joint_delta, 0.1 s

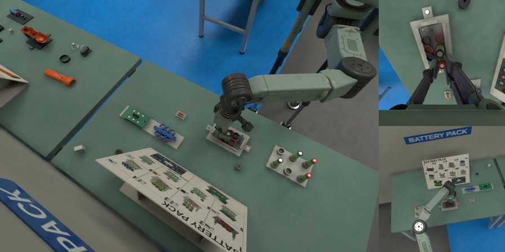R joints -17 102 87 67 79 97 -131, 821 -190 85, -1 -2 -100, 98 -18 0, 16. Torso joints 580. Base. Camera 1145 -117 757, -37 -25 -90, -52 85 -3

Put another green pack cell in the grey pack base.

R499495504505503494498484
